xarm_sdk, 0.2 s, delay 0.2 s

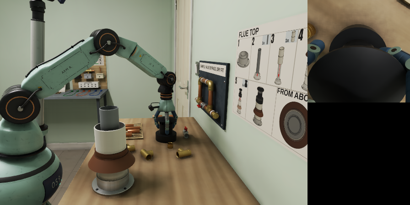R 508 305 65, -1 0 -100, -1 100 0, 83, tips 0 -66 147, 36 21 147, -35 20 147. Base. Camera 433 -725 429, 1 98 -22, 100 -2 -1
arm.set_servo_cartesian([507.7, 305.1, 65.0, 180.0, -0.3, -179.5])
arm.set_gripper_position(495)
arm.move_thumb(0.0, -66.0, 146.7)
arm.move_index(35.9, 20.7, 146.7)
arm.move_middle(-35.3, 20.2, 146.9)
base.move(0.0, 0.0, 0.0)

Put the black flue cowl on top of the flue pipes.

arm.set_servo_cartesian([507.6, 305.0, 65.0, 179.9, -0.3, -179.6])
arm.set_gripper_position(242)
arm.move_thumb(0.0, -41.3, 145.3)
arm.move_index(15.9, 9.3, 140.1)
arm.move_middle(-15.6, 9.3, 140.4)
base.move(-0.1, 0.2, 0.0)
